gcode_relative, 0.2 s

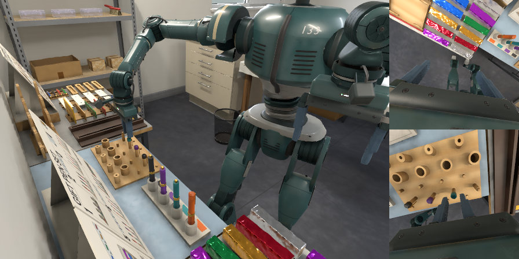R 333 -456 861, 0 0 -100, -30 -95 0, 28. L 371 200 1101, 0 0 -100, 0 -100 0, 110. Base. Camera 837 224 1355, -70 -51 -51, -60 80 2

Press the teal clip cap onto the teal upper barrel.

T1 G91 G1 X0.0 Y-0.3 Z-1.4
